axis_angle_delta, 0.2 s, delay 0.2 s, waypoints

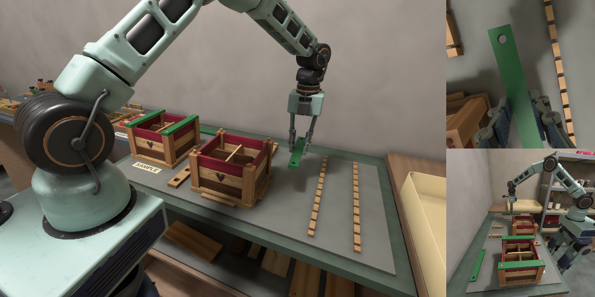R 561 -276 143, 2 -1 -100, 4 -100 1, 28. Base. Camera -140 -348 496, 79 40 -48, 45 -90 -1

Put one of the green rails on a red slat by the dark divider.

position: -7.4 6.6 6.3; rotation: 0.49 0.54 0.68 1.4; gripper: 2.4
base: 0.0 0.0 0.0
